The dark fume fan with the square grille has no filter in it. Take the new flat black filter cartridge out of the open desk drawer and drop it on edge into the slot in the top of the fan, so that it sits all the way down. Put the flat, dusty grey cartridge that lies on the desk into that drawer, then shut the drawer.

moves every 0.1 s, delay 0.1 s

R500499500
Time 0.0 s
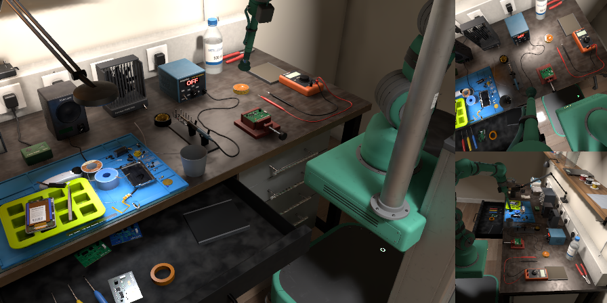C537 R512620503486595527591501542040e618534485

R499501497499500500500
R497504493498499501500
R492510484495498502500
R487516474491498503500
R483523465488497503500
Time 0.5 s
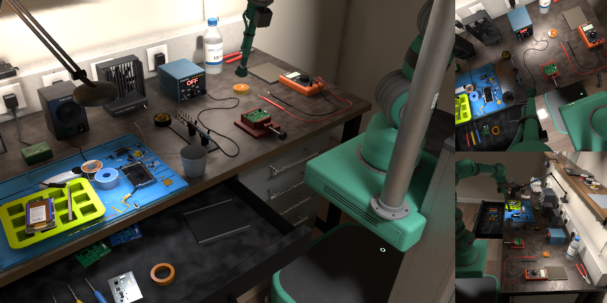C537 R509623497484596521590505544040e617534485

R480528459486497502500
R479531457487498500500
R479534458490498497500
R480535459493499496500
R481537461496500495500
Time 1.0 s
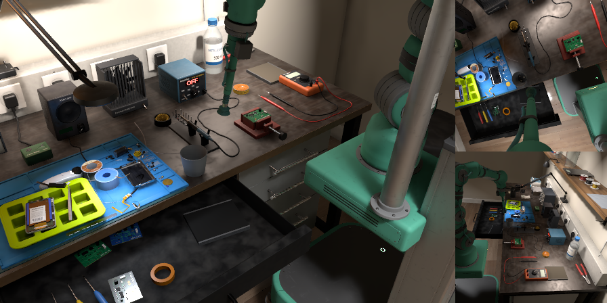C537 R498640475485599501588513545040e603535484

R482537463498500495500
R482539464499501495500
R483540465499501496500
R484541466499501496500
R486543470500501496500
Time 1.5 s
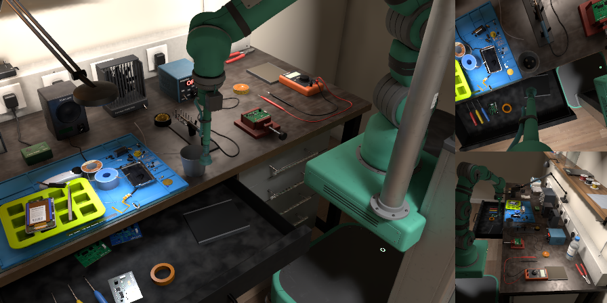C537 R488660456495600500590505544040e577541476

R489546476500501497500
R493545485500501499500
R497542492
R500536496
R502530498
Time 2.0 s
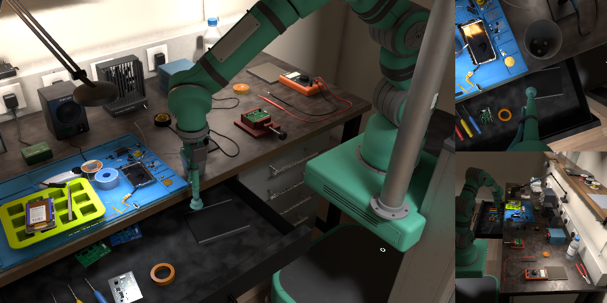C537 R483685445501600501591499542040e558553468

R502521499
R502513500
R501505500
R500501500
hold
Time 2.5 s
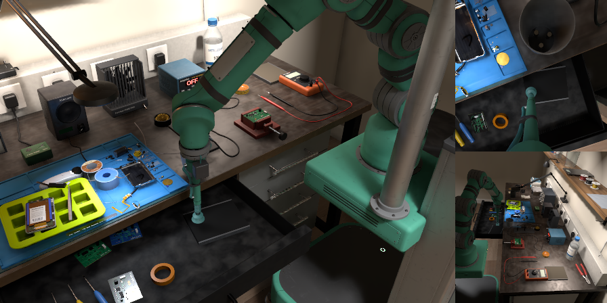C537 R483696444500600500591500542040e554557466

hold
hold
R501499501
hold
R501498501
R501498501
R501498501
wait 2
R500504501
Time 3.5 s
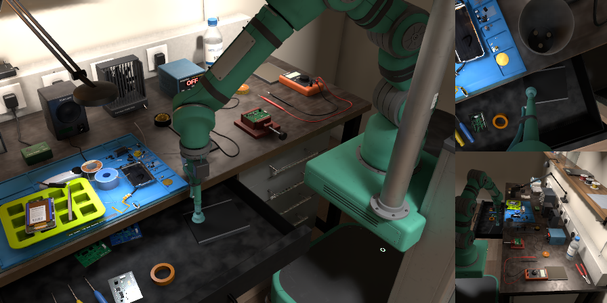C537 R484695444500600500591500542040e554557466

R500509501
R500513501
R499515501
R500514501499501500500
R499510501
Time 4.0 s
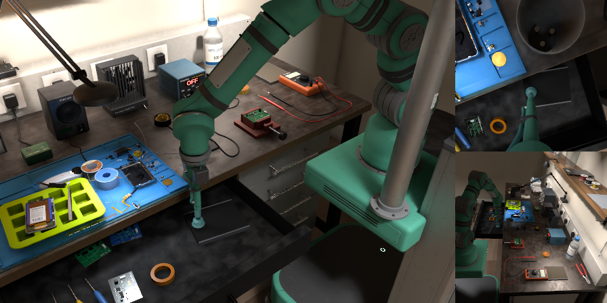C537 R483701444500600500591500542040e552560466

R500505501500500500500
hold
hold
hold
R501500500500500500460
hold
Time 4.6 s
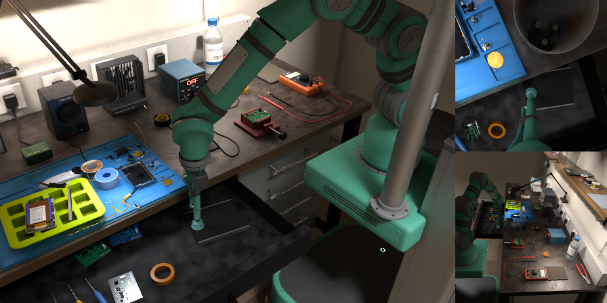C537 R483704444500600500591500542040e550561466

R501501500
hold
hold
hold
hold
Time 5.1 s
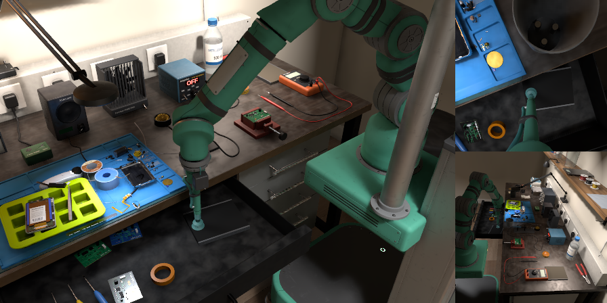C537 R483704444500600500591500542000e550562465

hold
R501497500
R502493498
R504486495
R507480492
R508470491
